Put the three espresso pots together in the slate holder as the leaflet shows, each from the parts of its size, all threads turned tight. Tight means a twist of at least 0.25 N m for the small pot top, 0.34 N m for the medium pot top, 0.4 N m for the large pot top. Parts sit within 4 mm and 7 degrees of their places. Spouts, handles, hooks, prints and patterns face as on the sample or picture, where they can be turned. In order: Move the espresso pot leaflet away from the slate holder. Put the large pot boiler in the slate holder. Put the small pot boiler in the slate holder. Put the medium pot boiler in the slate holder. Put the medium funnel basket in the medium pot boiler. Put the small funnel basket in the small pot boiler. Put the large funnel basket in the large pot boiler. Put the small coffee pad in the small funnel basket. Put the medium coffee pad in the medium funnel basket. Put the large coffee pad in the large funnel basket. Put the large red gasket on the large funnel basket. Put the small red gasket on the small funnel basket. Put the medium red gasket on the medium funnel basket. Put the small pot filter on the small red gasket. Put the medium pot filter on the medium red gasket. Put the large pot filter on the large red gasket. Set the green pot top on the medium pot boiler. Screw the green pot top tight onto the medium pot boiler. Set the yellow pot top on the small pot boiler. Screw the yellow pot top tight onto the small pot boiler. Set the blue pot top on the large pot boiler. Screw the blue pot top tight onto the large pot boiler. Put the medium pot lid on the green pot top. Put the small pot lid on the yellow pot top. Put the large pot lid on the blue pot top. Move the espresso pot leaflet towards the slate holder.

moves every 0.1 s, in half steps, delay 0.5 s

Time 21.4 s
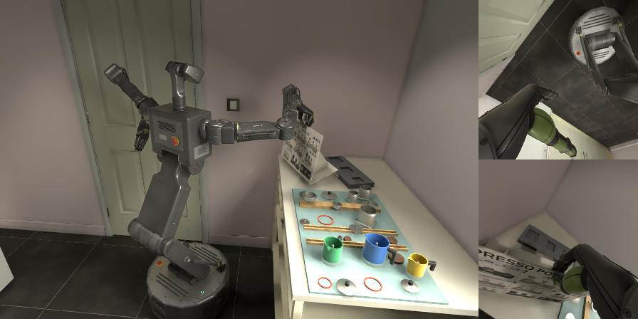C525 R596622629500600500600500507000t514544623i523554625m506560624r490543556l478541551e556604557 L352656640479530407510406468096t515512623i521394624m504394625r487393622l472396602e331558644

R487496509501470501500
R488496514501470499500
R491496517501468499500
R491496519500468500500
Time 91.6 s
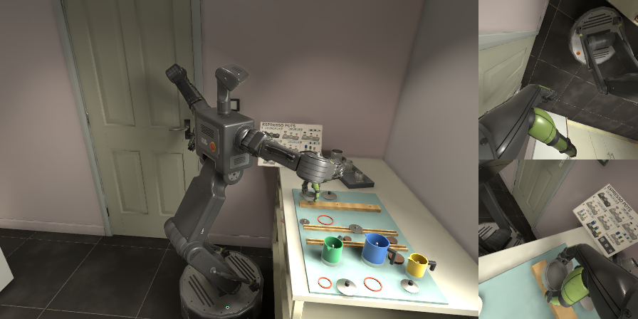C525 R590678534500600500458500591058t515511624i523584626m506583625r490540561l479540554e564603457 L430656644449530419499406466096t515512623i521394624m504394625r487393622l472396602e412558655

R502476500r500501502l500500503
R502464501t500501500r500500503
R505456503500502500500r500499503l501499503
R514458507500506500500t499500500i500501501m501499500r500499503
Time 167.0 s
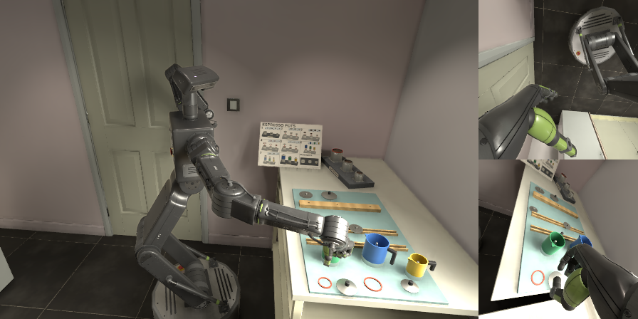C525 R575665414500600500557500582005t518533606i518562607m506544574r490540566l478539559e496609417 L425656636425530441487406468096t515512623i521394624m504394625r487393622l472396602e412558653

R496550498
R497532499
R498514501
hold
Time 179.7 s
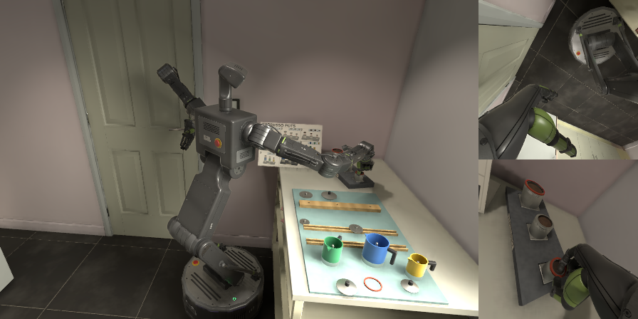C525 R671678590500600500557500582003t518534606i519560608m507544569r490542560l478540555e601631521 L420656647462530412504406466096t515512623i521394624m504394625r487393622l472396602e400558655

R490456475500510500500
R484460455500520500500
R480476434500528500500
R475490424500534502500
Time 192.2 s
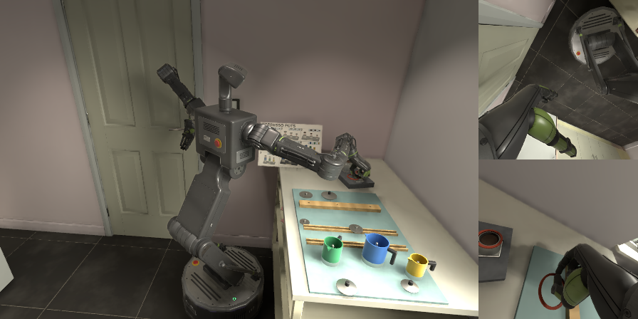C525 R657668563499600500594501465000t518538607i519552608m506545565r490541558l479542552e597627507 L420656647462530412504406466096t515512623i521394624m504394625r487393622l472396602e400558655

R527500600502472498500
R527500600502472500500
R525500598502472500500
R524500592502472498500e502482584
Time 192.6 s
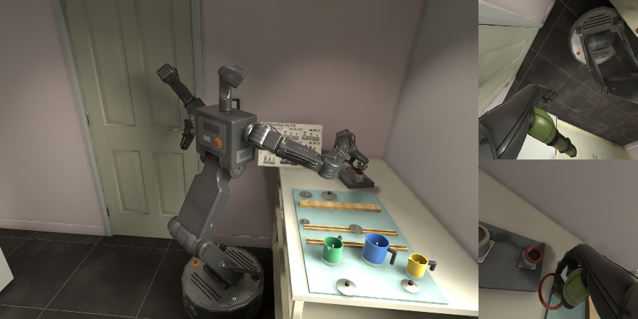C525 R664669586500600500599500486000t518538607i519552608m506545565r490541558l479542552e601633525 L420656647462530412504406466096t515512623i521394624m504394625r487393622l472396602e400558655

R524500584502476498500
R518500565502482498500
R510500541500488498500
R505500516
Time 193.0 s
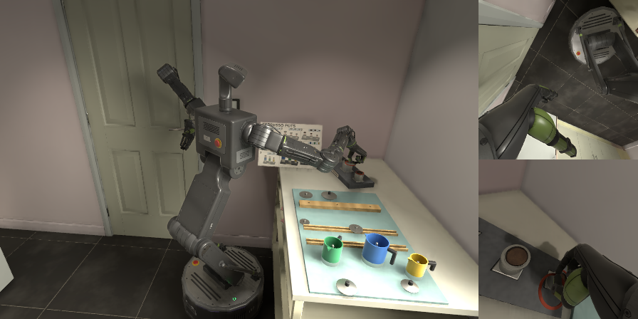C525 R670669608499600500600501508000t518538607i519552608m506545565r490541558l479542552e603633546 L420656647462530412504406466096t515512623i521394624m504394625r487393622l472396602e400558655

R502498502502498500500
R500500496502500500500
hold
hold
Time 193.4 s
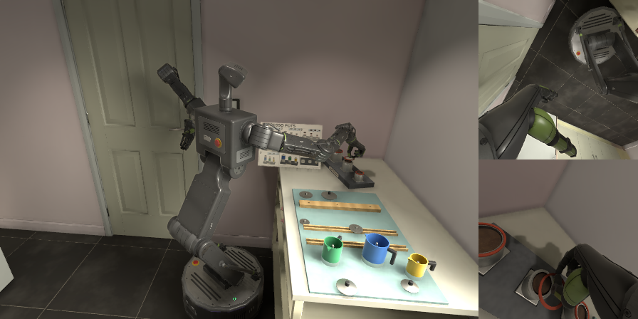C525 R674670625500600500597500525000t518538607i519552608m506545565r490541558l479542552e602628561 L420656647462530412504406467096t515512623i521394624m504394625r487393622l472396602e400557655

hold
hold
R500498496
R497498494
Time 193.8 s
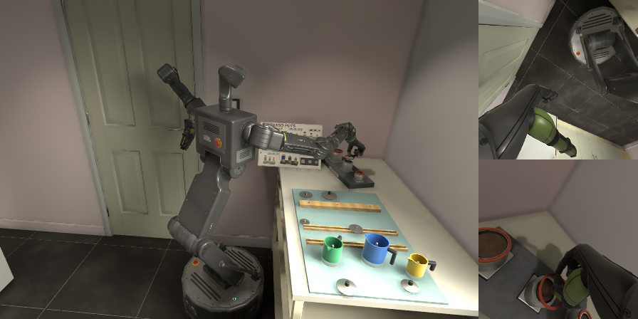C525 R675670626500600500597500526000t518538607i519552608m506545565r490541558l479542552e602628561 L420656647462530412504406466096t515512623i521394624m504394625r487393622l472396602e400557655

R497498494
hold
hold
R500506502
R501512506
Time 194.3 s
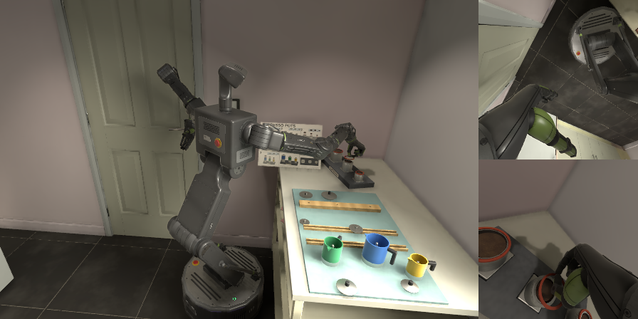C525 R675670626500600500597500526000t518538607i519552608m506545565r490541558l479542552e602628561 L420656647462530412504406466096t515512623i521394624m504394625r487393622l472396602e400557655

R500516504
R500516500
R500514498
R500512498
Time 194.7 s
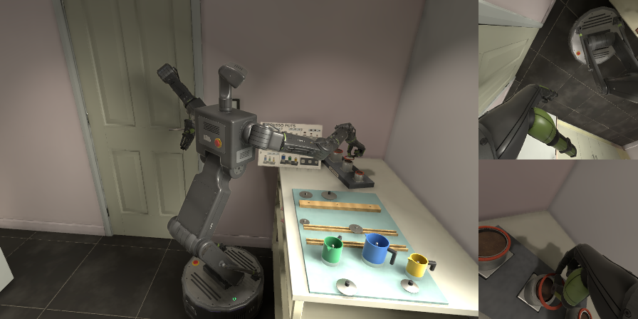C525 R675670626500600500597500526000t518538607i519552608m506545565r490541558l479542552e602629561 L420656647462530412504406466096t515512623i521394624m504394625r487393622l472396602e400557655

hold
hold
R498498498
hold
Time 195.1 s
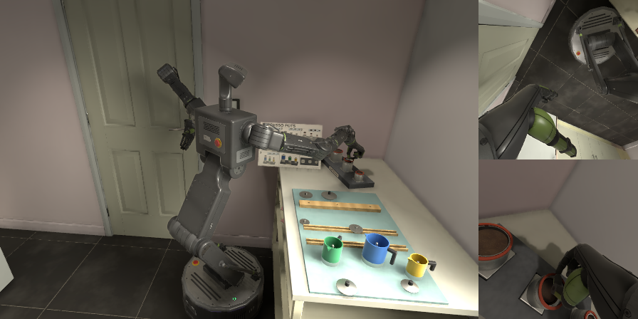C525 R675674627500600500597500526000t518538607i519552608m506545565r490541558l479542552e601630562 L420656647462530412504406466096t515512623i521394624m504394625r487393622l472396602e400557655

hold
hold
R498496498
hold
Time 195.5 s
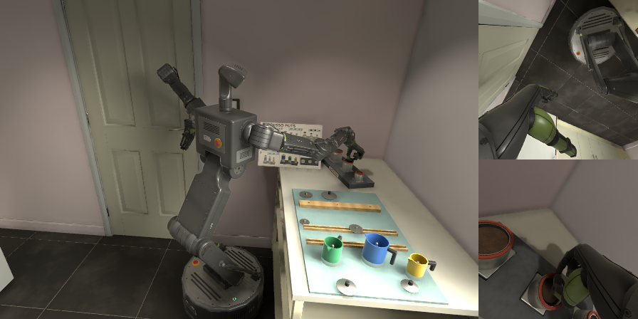C525 R675675627500600500597500526000t518538607i519552608m506545565r490541558l479542552e601630563 L420656647462530412504406466096t515512623i521394624m504394625r487393622l472396602e400557655

R498498498
hold
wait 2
Rt500502499i500498499
Rt500499500i500499500
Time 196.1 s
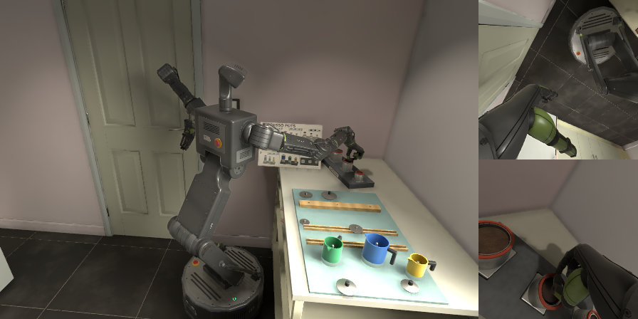C525 R675675627500600500597500526000t518538607i519552608m506545565r490541558l479542552e601630562 L420656647462530412504406466096t515512623i521394624m504394625r487393622l472396602e400557655

Rt500498500i500502500
Rt500495500i500505500
Ri499509500m500500502r500500502l500499502
Rt500498500m500499505r500500503l500498503
Rm500499507r500500504l500499502
Ri500501500r500500504l500500502
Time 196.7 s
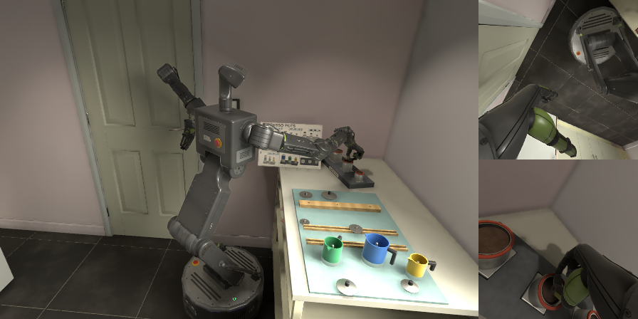C525 R675675627500600500597500526000t517537607i519552608m506545565r490541558l479542552e601630562 L420656647462530412504406466096t515512623i521394624m504394625r487393622l472396602e400557655

Rt500499500m500500502l500500502
R500494498i500500499m500500502r500500502
R500486498m500500502r500500502l500500502
R498474498
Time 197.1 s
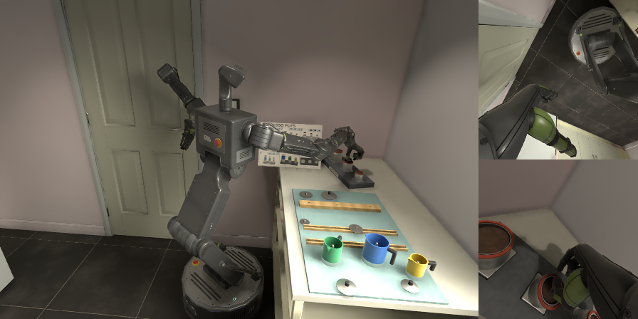C525 R675675627500600500597500526004t517533607i518561608m506544570r490541561l478540555e601630562 L420656647462530412504406466096t515512623i521394624m504394625r487393622l472396602e400557655

R498458496m500500501r500499501l500500502
R500444498m500500501r500499501
R500444498
R498456498l501499501
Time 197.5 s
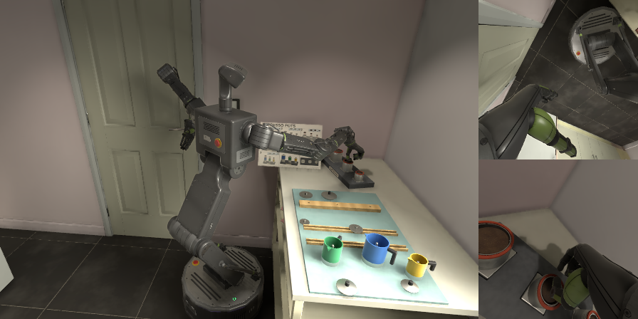C525 R675674627500600500597500526005t517533607i518561608m506544573r490541564l478540557e601630563 L420656647462530412504406466096t515512623i521394624m504394625r487393622l472396602e400557655

R498472498
hold
hold
hold
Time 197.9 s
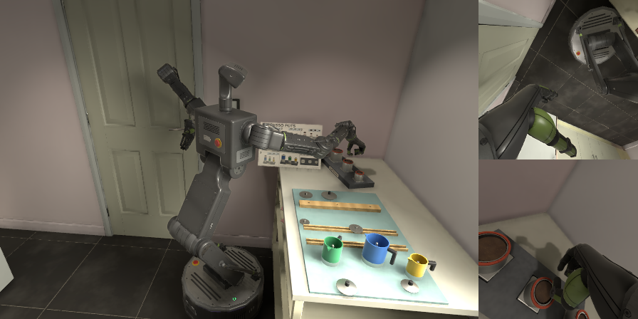C525 R675664627500600500597500526005t517533607i518561608m506544574r490540566l478540559e602626562 L420656647462530412504406466096t515512623i521394624m504394625r487393622l472396602e400557655

R500498498t500500501i499502503m500500501
Rt501493508i499510512m499501512
Rt501479517i498525517m498513534
Rt499464515i502536512m499543546
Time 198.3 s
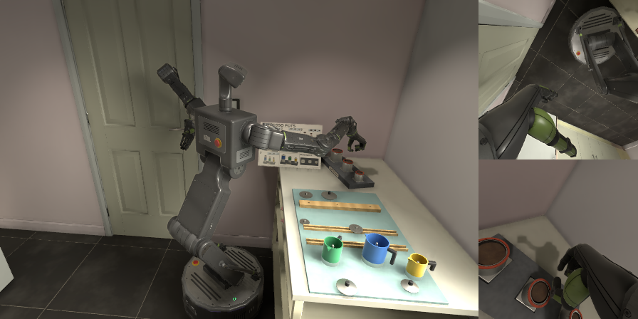C525 R675661627500600500597500526005t517532607i518561608m506544574r490540566l479539560e602625562 L420656647462530412504406466096t515512623i521394624m504394625r487393622l472396602e400557655

Rt498467508i505531504m499557536
Rt498478500i506515500m501542515
Rt498489499i505507499m502524502
Rm502510499
hold
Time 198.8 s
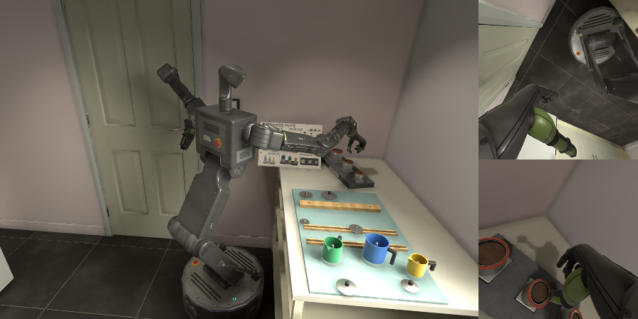C525 R675661627500600500597500526046t518511623i517587625m504557610r490540566l479539560e602625562 L420656647462530412504406466096t515512623i521394624m504394625r487393622l472396602e400557655

hold
R485496487500496500500t500513501i500492500m500491500
R468494475500490500500t500517501i500488500m500487500
R448492459500486500500t500515501i500488500m500487500e508520415
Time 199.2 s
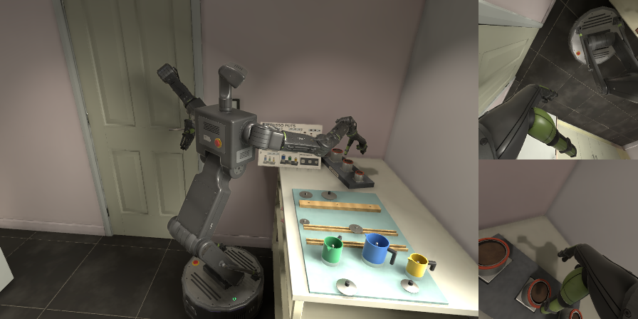C525 R675661627500600500597500526096t515489623i523605625m506604626r490540566l479539560e602625562 L420656647462530412504406466096t515512623i521394624m504394625r487393622l472396602e400557655

R429488446502480500500t500513500i500488500m500488500
R418488439500476500500t500514500i500487500m500488500
R414488438500476502500t500513500i500488500m500488500
R414488440500476502500t500511500i500488500m500488500
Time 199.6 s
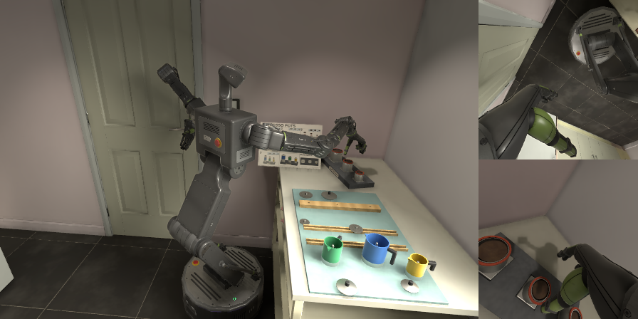C525 R671660625500600500596500529083t515499624i524596625m506598625r490540566l479539560e603627557 L420656647462530412504406467096t515512623i521394624m504394625r487393622l472396602e400557655

R414488440498476502500t500509500i500488500m500488500
R414488440498476502500t500504500i500493500
R414488440500476502500t500503500i500498500m500498500r500500499l500500499
R416488441500476502500t500502500i500497500m500496500r499500500l501500500
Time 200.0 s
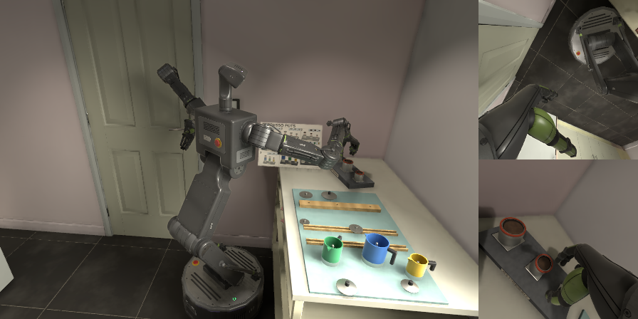C525 R655658613501600500590499544051t515516624i524581625m506582625r490540566l479539560e603630534 L420656647462530412504406466096t515512623i521394624m504394625r487393622l472396602e400557655

R425488447500478502500t500499500i500499500m500499500l501500500
R442492459500484502500t500504499i500497499m500497499r500500499l500500499
R461494473500490502500t500502500i500499500m500498500r501500500l499500500
R483496489500494502500t500504499i500498500l500500499
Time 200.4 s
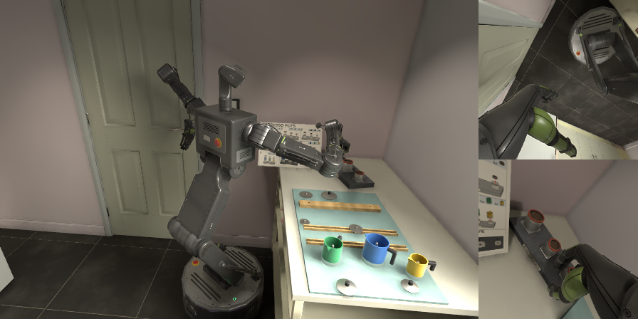C525 R636656600501600500580499560033t515523624i524570625m506571625r490540566l479539560e599627513 L420656647462530412504406466096t515512623i521394624m504394625r487393622l472396602e400558655

R496498498t500506499i500498500m500498500r500500498l500501498
Rt500499500i500501500m500501500r499500501l501500501
Rt500502500i500499500m500498500r499500500l500500501
Rt500497501i500501500m500500501r500500501
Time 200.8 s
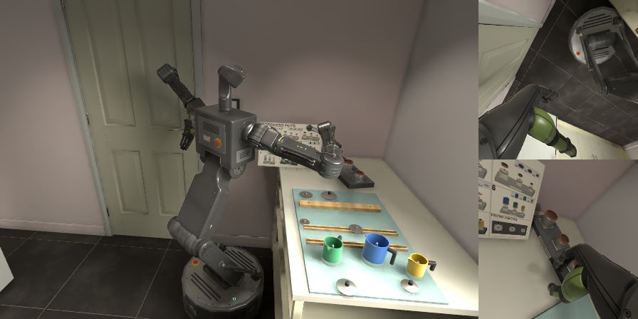C525 R623655591501600500572499569027t515526624i524568625m506568625r490540565l479539559e594620499 L419656647462530412504406466096t515512623i521394624m504394625r487393622l472396602e400558655

hold
Rm500501500 B498500497
B492500487
B484501472
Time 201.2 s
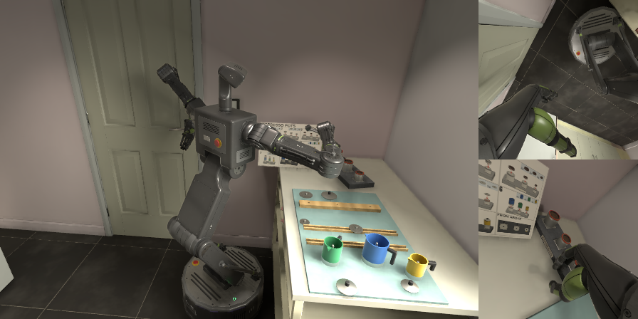C525 R622655591500600500572500570023t515528624i524567625m506567625r490540566l479539559e594619499 L420656647462530412504406466096t515512623i521394624m504394625r487393622l472396602e400558655

B475501458
B468502446
B463503437
B460503432
B459503430
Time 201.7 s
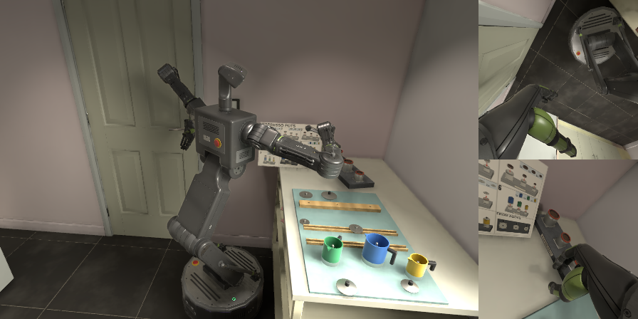C525 R622655586500600500573500568026t515527624i524567625m506567625r490540566l478539559e588619492 L421656648460529413503406467096t515512623i521394624m504394625r487393622l472396602e401557656

B459503430
B461503433
B466503440
B471502451
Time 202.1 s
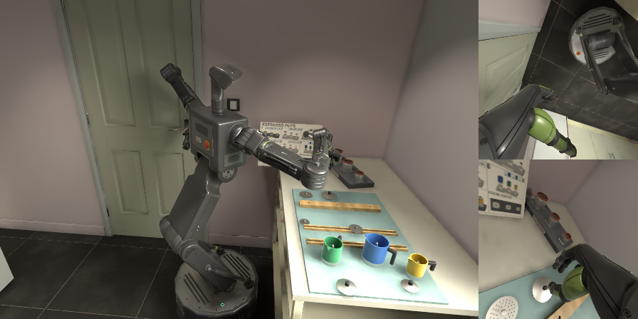C525 R610654552500600500584500554026t515526624i524567625m506567625r490540566l478539559e558619464 L422656647446530422497406466096t515512623i521394624m504394625r487393622l472396602e405557659

B478501463
B486501476
hold
hold
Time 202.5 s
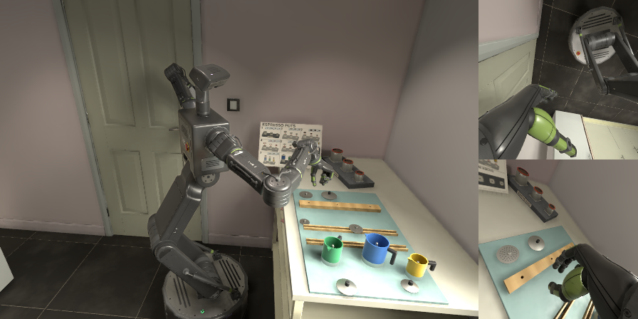C525 R588654515500600500594500535026t515526624i524567625m506567625r490540566l478539559e521619440 L425656647430530435490406467096t515512623i521394624m504394625r487393622l472396602e411558663

hold
hold
hold
hold
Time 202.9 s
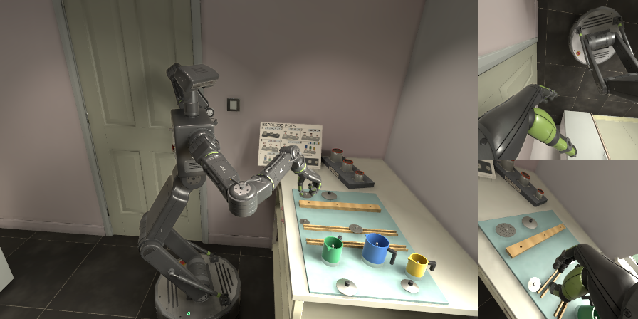C525 R575654499500600500597499526026t515526624i524567625m506567625r490540566l478539559e505620433 L425656647424530442487406469096t515512623i521394624m504394625r487393622l472396602e413558664

hold
hold
hold
R501514502
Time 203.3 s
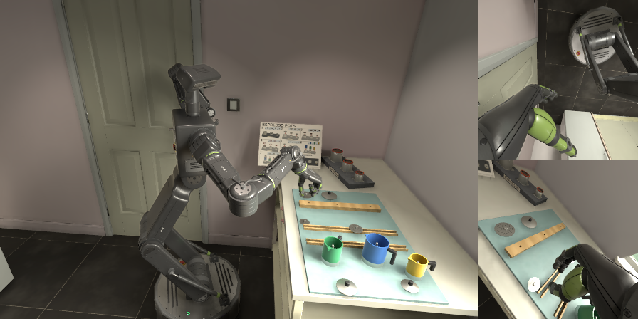C525 R576655500500600500597500526026t515526624i524567625m506567625r490540566l478539559e506619434 L427656648424530442487406469096t515512623i521394624m504394625r487393622l472396602e413557664

R500532500
R500554500
R501572502
R502580503
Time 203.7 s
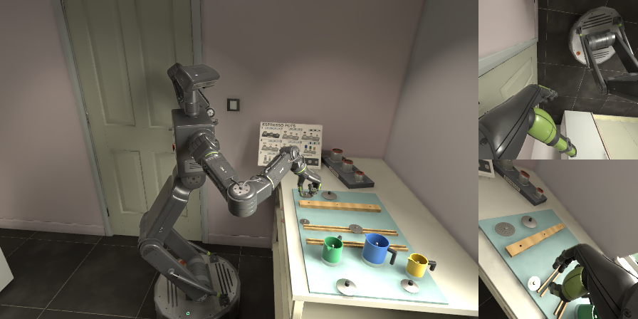C525 R576655500500600500597500526026t515526624i524567625m506567625r490540566l478539559e506619434 L426656648424530442487406469096t515512623i521394624m504394625r487393622l472396602e413557664

R503574501
R501556502
R501536502
R500518500
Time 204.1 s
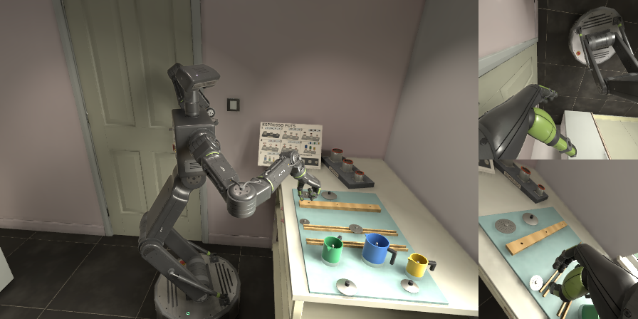C525 R576664500500600500597500526026t515526624i524567625m506567625r490540566l478539559e505622433 L426656648424530442487406469096t515512623i521394624m504394625r487393622l472396602e413557664

hold
hold
hold
R499510496
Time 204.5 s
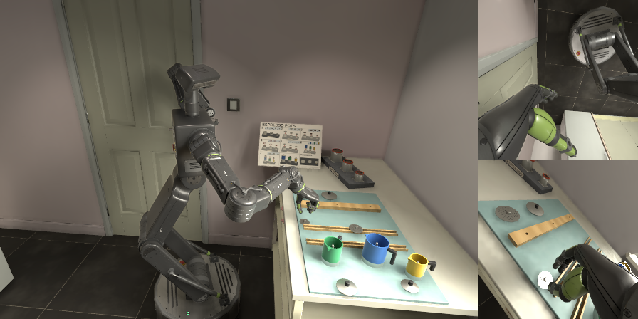C525 R576678500500600500596500526026t515526624i524567625m506567625r490540566l478539559e505626434 L426656648424530442487406469096t515512623i521394624m504394625r487393622l472396602e413557664

R501524494t500501500i500501500
R501526494t500505499i500499500m500498499
R501522497t500505500i500496500m500495500
R500522500t500504500
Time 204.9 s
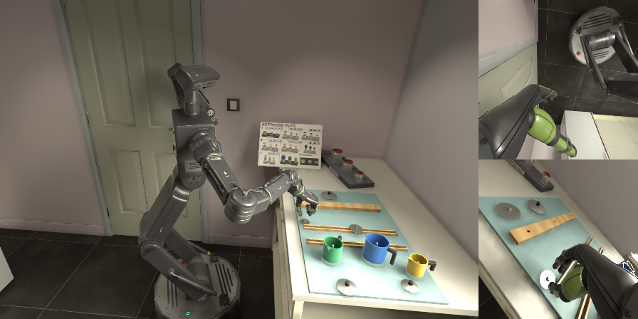C525 R577680500500600500596500526026t515526624i524567625m506567625r490540566l478539559e505626434 L426656648424530442487406469096t515512623i521394624m504394625r487393622l472396602e413557664

R498520501t500503500i500496500m500496500
R498510501t500503500i500496500m500495500
Rt500503500i500496500m500495500
Rt500503500i500496500m500495500
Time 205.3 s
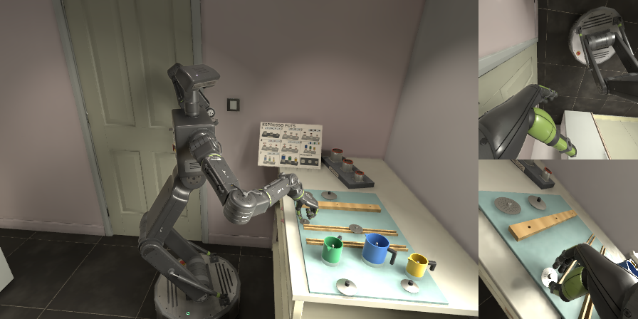C525 R577685499500600500596500526021t515530624i524566625m506565625r490540566l478539559e504627434 L426656648424530442487406469096t515512623i521394624m504394625r487393622l472396602e413557664

Rt500504500i500496500m500495500
Ri500496500m500495500
Rt500504500i500496500m500495500
R500496500t500502499i500499499m500499499
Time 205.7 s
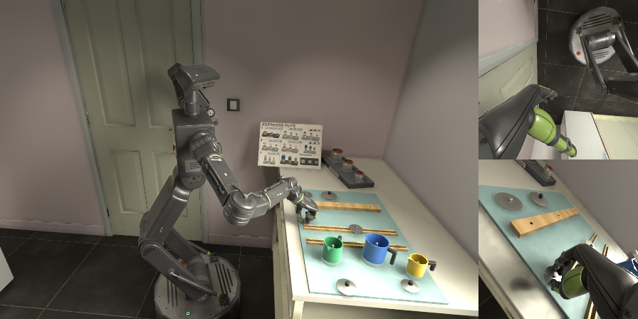C525 R577688499500600500596500526012t515534624i524561625m506559625r490540566l478539559e504629435 L426656648424530442487406469096t515512623i521394624m504394625r487393622l472396602e413557664

R500482500t500506498i499498499m500498498r500500499l501500499
R504466502500502500500t501511496i499496498m499497497r500500497l501500497
R519452506500504500500m499496498
R537448511500506500500i499494498r500500497l501500497
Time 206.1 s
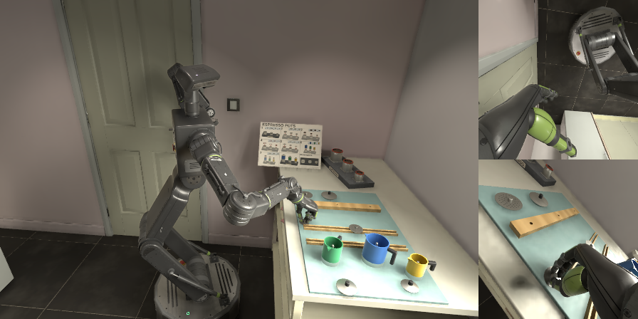C525 R577688499500600500596500526005t515536625i524557626m507554626r490540566l478539559e504629435 L426656648424530442487406469096t515512623i521394624m504394625r487393622l472396602e413557664

R561458519500510500500t501507498m500499500r500500497
R583472526500514500500t501504499i498494498m501501501l500500498
R592480529500516500500t501505499r500500497l500500498
R594480530500516500500l500500498e569522572
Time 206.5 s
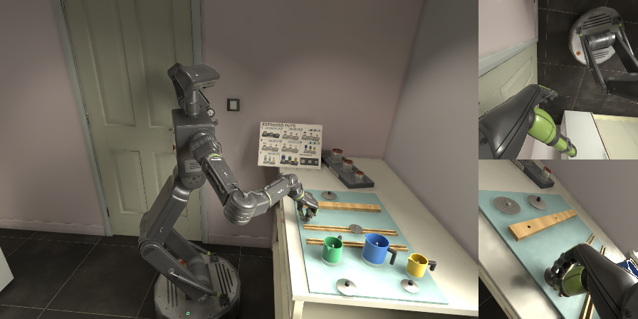C525 R579682500500600500597500525002t515539623i524558625m506553624r490540563l479539557e505628435 L426656648424530442487406469096t515512623i521394624m504394625r487393622l472396602e413557664

R594480530500516500500t501507498i499493498r500501497l500501498e568510575
R594478528499516498500t501508497m500499499
R594480528499516498500i498492497l500501499
R592478529499516498500t501509497i498491497m500498499r499501499l500501499
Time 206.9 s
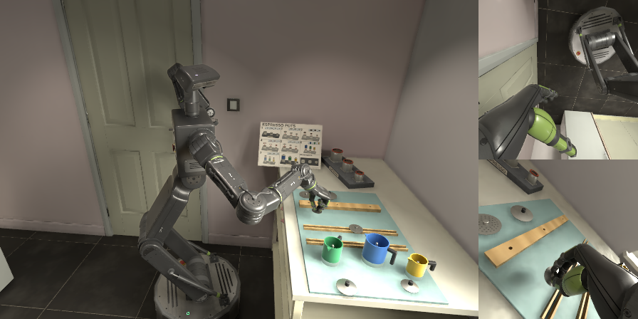C525 R595675505500600500599500515002t515539624i524558625m506552624r490540560l479539554e518636447 L426656648424530442487406469096t515512623i521394624m504394625r487393622l472396602e413557664

R589480527499516498500m500498500
R582482524501514497500m500499500r500501499l500501499
R561486519501510497500
R538490510498508497500
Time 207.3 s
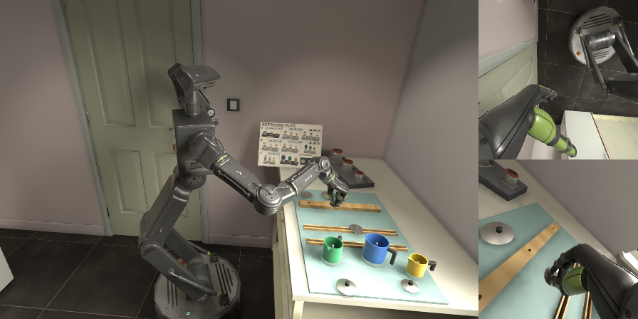C525 R616670511499600500600501503001t515539623i524558625m506552624r490541557l479540552e532636465 L426656648424530442487406469096t515512623i521394624m504394625r487393622l472396602e413558664

R518494502t502509497r499502499
Rt502507498
Rt502506499i498493498m500501501
hold
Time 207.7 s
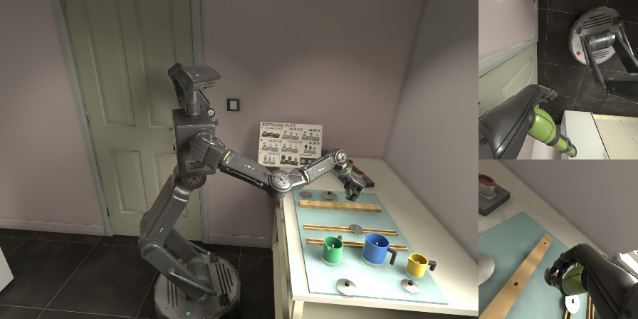C525 R634667517499600501600501494001t515539624i524558625m506551624r490541556l478542551e542631483 L426656648424530442487406469096t515512623i521394624m504394625r487393622l472396602e413557664

Rt501506498
hold
B503499504
B512498516
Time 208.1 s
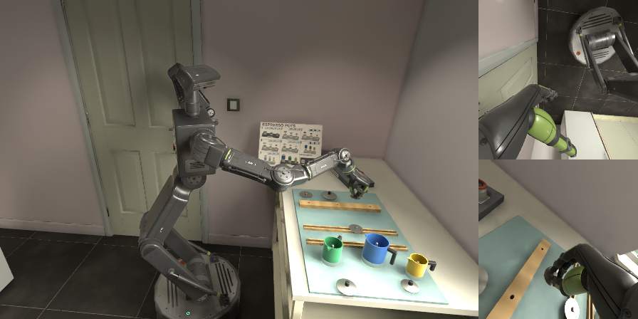C525 R636666518500600499600500492001t515538624i524558625m506552624r490543556l478542551e544629486 L426656648424530442487406469096t515512623i521394624m504394625r487393622l472396602e413557664

B524496533
B535495548
B543494559
B547493564
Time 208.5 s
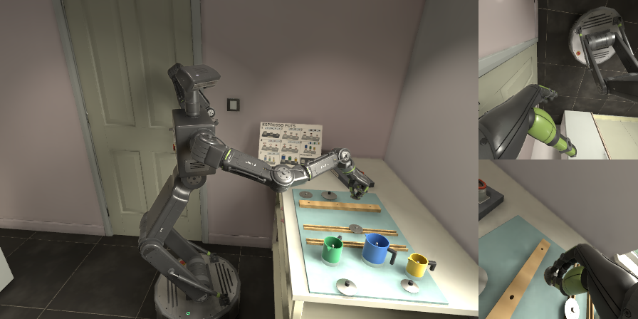C525 R636666518500600499600500492001t515539624i524558626m506552625r489543556l478542551e544629487 L426656648425530441487406469096t515512623i521394624m504394625r487393622l472396602e413557664

B546493564
B542494559
B535495549
B525496535
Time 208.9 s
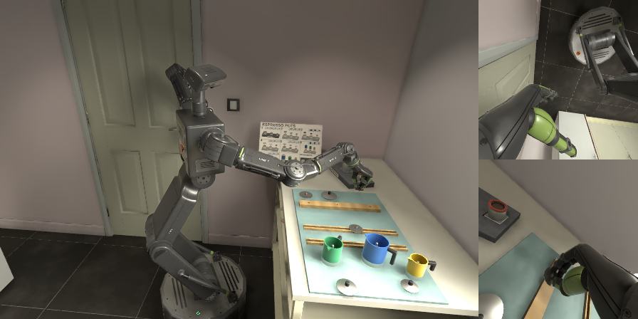C525 R653666546500600500600500506001t515539624i524558626m506552625r489543556l478542551e566629503 L427656646433530432491406467096t515512623i521394624m504394625r487393622l472396602e412558661

B512498518
hold
R494494493502500500500
hold
